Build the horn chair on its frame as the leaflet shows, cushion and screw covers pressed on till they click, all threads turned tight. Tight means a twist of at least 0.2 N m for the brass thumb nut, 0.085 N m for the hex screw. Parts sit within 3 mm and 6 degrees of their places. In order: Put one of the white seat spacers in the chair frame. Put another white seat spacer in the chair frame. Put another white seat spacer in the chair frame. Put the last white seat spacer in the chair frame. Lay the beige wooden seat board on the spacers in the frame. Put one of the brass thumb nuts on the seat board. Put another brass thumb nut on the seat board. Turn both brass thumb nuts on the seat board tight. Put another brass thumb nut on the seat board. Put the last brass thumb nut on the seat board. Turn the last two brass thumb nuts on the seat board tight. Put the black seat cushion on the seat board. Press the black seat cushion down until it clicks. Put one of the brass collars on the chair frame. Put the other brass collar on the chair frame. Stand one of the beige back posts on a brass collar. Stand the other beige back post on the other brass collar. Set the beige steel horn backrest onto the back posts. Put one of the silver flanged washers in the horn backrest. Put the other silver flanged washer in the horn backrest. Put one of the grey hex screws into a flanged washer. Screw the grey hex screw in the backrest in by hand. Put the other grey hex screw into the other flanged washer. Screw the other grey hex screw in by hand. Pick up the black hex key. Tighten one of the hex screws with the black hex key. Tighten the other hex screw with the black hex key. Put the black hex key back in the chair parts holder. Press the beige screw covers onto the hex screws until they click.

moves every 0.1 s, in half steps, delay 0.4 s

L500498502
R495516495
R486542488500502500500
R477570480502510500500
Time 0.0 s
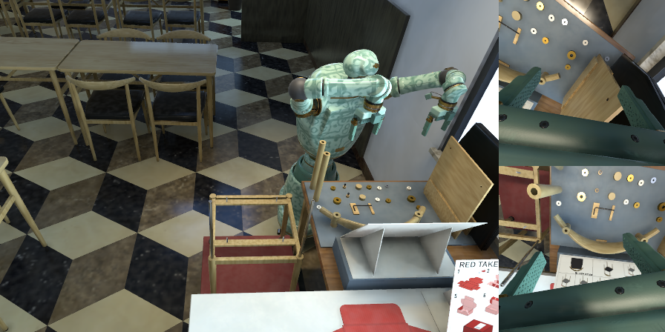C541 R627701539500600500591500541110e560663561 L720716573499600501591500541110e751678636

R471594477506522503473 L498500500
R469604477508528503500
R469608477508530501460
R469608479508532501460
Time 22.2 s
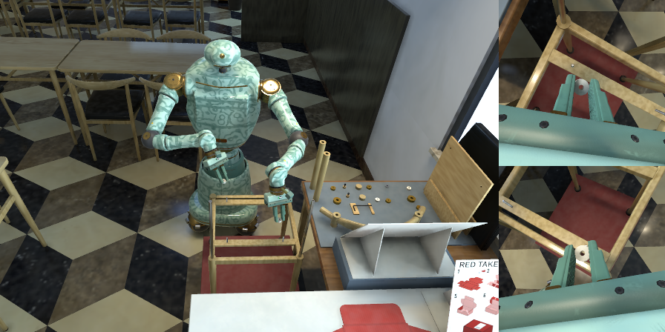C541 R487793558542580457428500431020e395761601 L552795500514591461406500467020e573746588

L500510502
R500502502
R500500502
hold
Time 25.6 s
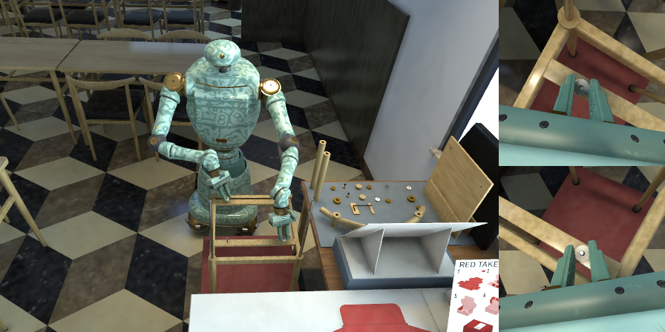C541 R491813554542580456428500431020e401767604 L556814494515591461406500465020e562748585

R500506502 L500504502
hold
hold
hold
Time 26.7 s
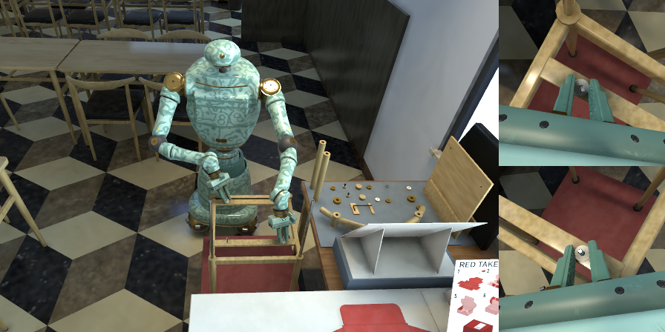C541 R491816554542580456428500431020e401768604 L556817494515591461406500465020e561749585

hold
hold
hold
R500488502 L500484502
R500464502 L495452505
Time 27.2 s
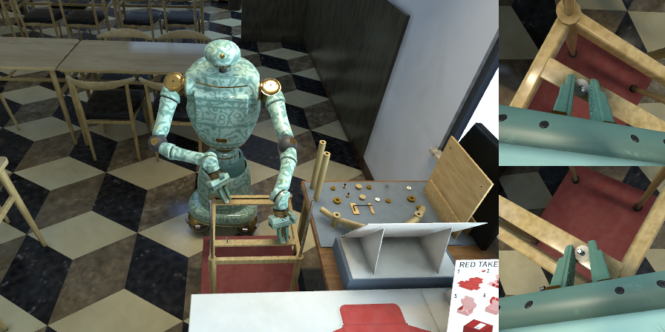C541 R491816553541580456428500431034e401768604 L556817494515591461406500465032e560749584

R498434500 L482424513498506500500
R494410501500502500500 L457410530496518499503
R488400502500504500500 L437408543496526499500
R479396503500504500500 L424410549498528500500e542484514
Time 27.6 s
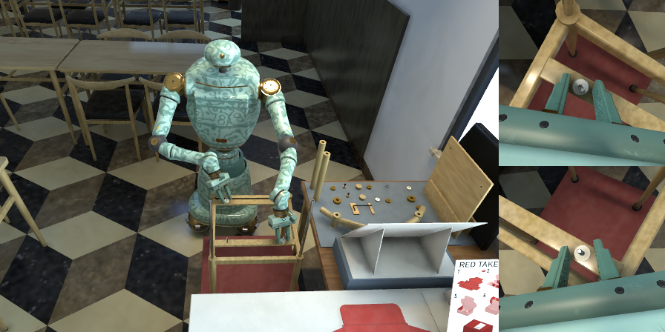C541 R491815554541580456428500431034e400767603 L556815494515591461406500465033e563748585

R471396504502506500500 L419412553498528500500
R465400505502508500500 L419416555498528500500
R461402506500508500500 L419418555498526500500
R455402505500508500500 L417418554498524500500
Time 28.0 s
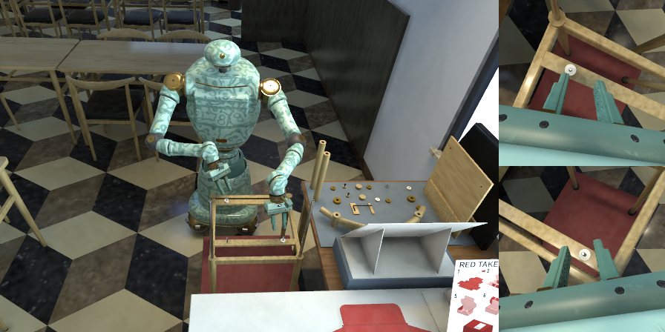C541 R489795554541580455427500432034e397760598 L546796501509590457402500478036e575747589

R450404507502508500500e468442485 L415418556500524500500
R446406508502508500500 L414418558500522500500
R444408508502508500500 L414420558500522500500
R440410509502508500500 L414420558500520500500
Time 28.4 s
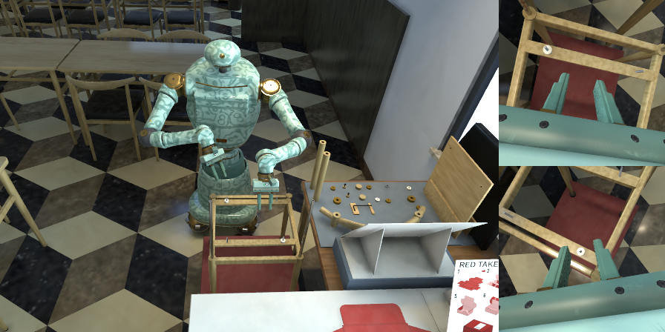C541 R481774555539580453423500436034e390748594 L529778512501588453400500498036e577742589

R438410509500506500500 L414420558500518500500
R436412511500506502500 L414420560500516500500
R435414513502506502500 L414420560500516500500
R434414510 L414420560500514502500
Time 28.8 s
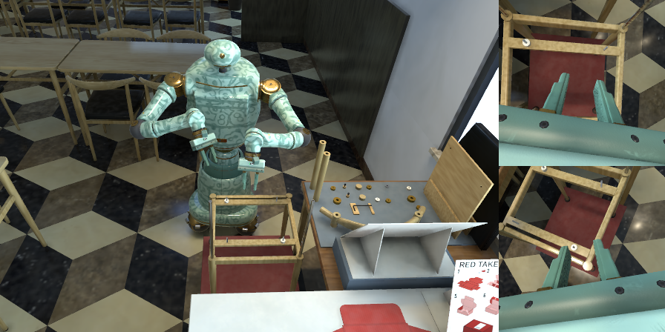C541 R470754557536580452420500441034e381734592 L511761525494588453401500514036e573735584

R432416510500504500500 L414422560500512502500
R429420512500504500500 L416422558500510500500
R438430511 L425430554500510500500
R452446507502502500500 L441444542500508500500
